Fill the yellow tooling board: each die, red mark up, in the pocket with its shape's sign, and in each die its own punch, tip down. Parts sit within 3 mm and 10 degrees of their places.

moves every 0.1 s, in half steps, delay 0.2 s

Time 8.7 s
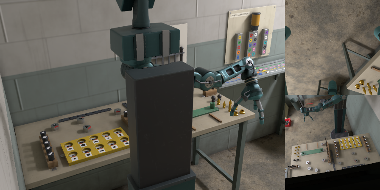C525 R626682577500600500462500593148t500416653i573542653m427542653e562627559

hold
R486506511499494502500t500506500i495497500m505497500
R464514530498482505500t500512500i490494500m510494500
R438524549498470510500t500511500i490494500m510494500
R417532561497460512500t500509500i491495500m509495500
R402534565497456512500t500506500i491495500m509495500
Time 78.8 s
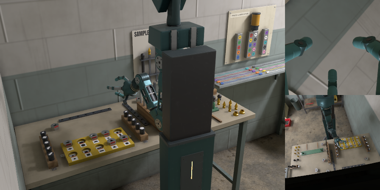C525 R455674675424504565492400497078t500452653i541524652m459524653e523699596

R552442563474538563500
R561446560472536562500
R569450557472534562500
R582456554470532561500
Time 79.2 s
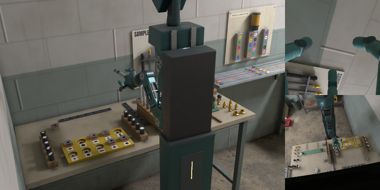C525 R465662687445491583533406511078t500452653i541524652m459524653e522698601

R595462548467532562500
R607472540466530561500
R616484533465528559500
R621500527464528554500
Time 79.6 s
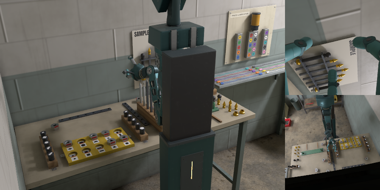C525 R488652700474494596579441518078t500452653i541524652m459524653e524697607

R623516517462526549500
R619534506457528545500
R613548495454530542500
R603562482451532538500
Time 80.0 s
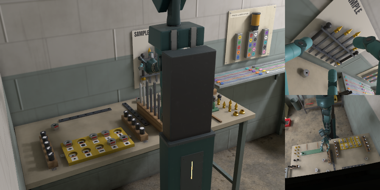C525 R512655704490513599596475513078t500452653i542524652m459524653e531696611

R590576472449532535500
R575586462448532530500
R563594453447532528500
R551598445448530526500
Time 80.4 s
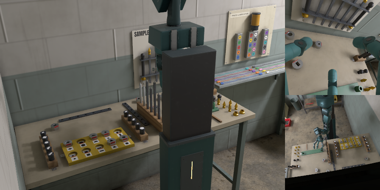C525 R534671699503548588600505493078t500452653i542524652m459524653e535696610

R542598442449530524500
R531600435448530521500
R522598431448528520500
R515598428449528518500
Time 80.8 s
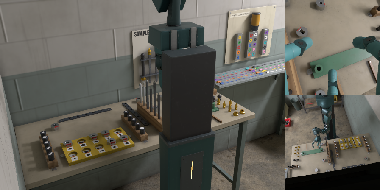C525 R545693686508579561593516466078t500452653i542524652m459524653e535698603

R508598423450528516500
R501594425453526515500
R495590429458524513500
R491580438466520509500
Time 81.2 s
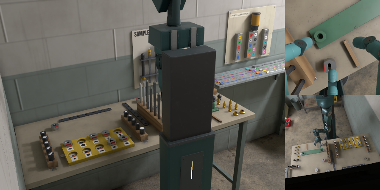C525 R547715668505597525581511442078t500452653i542524652m459524653e531699596

R490562450474514506500
R493540469484508502500
R496516490
R498504499
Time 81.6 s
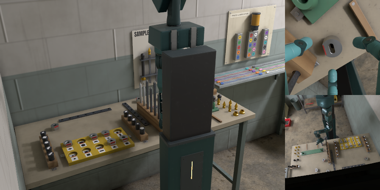C525 R546731655500600501572501431078t500452653i542524652m459524653e527699590

hold
hold
R498508499t500505500i496498500m504497500
R496518498
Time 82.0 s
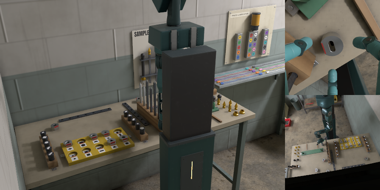C525 R545732655501600500571500430078t500452653i542524652m459524653e527699589

R496528500t500505500i496498500m504497500
R497532501t500505500i496498500m505497500
R500530500t500505500i496498500m505497500
R501522498t500505500i496498500m505497500
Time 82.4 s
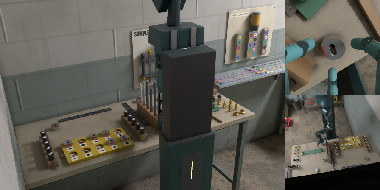C525 R545738655501600500572500430068t500458653i537522652m464521653e526699587

R502512501t500506500i496498500m505497500
Rt500506500i496498500m505497500
Rt500506500i496498500m505497500
Rt500506500i496498500m505497500
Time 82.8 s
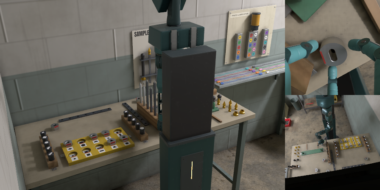C525 R545741655501600500572500430053t500466653i532519652m471517653e525699587

Rt500506500i496498500m505497500
Rt500501500i496498500m501500500
Ri496498500m500500499
Rt500502499i499500500m503498499
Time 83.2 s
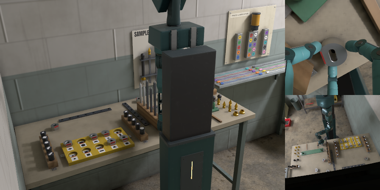C525 R545741655501600500572500430048t500469653i528516653m472516653e525699587

R500500500499500502500t500513496i489493496m515491494
Rt500522491i477487489m527484487
Rt500529487i469482482m534480480
R500498500
R500494500t500527487
R500488500
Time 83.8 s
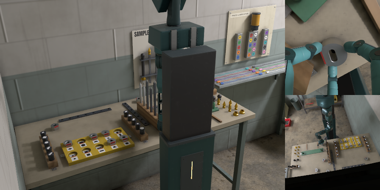C525 R545741655500600500572500430043t500471652i527515652m474515652e525699587

R500472504502500501500
R502454512505498504500
R502424527511496509500
R502402538516494513500
